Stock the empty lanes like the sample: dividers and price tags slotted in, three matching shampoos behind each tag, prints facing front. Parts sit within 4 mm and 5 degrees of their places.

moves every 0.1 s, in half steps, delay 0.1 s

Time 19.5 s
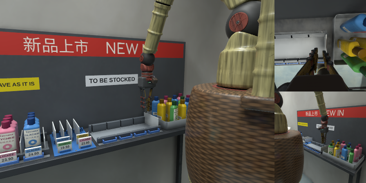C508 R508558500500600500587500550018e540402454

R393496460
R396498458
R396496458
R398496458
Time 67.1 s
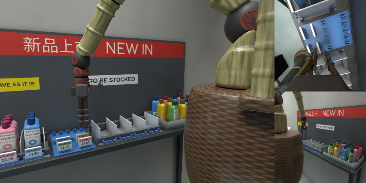C508 R439563449500600500468500595022e504414425

R497520488500468502500
R501522494500484500500
R502516498
R502506500
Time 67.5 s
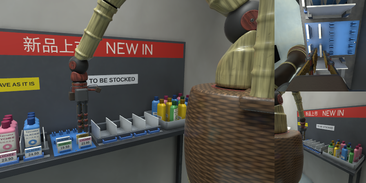C508 R438568446501600500450500586022e501418424

R502498500500500502500
hold
hold
hold
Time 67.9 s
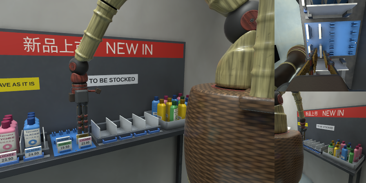C508 R438569446500600500450500586022e501418424

R506512505
R507526507
R508532505
R504524502
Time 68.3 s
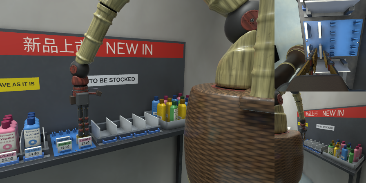C508 R438573447500600500450500586022e500421425

R502512500
R502502500
hold
hold
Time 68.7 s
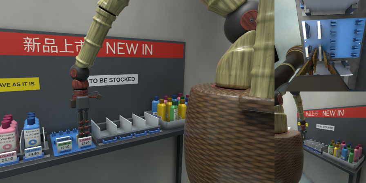C508 R438576447500600500450500586022e499423425

R504496500500500500478
hold
hold
hold
hold
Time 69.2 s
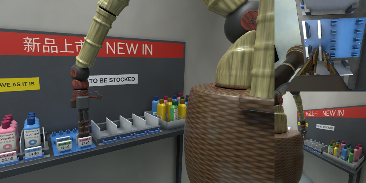C508 R438576447500600500450500586013e499423425

hold
hold
hold
hold
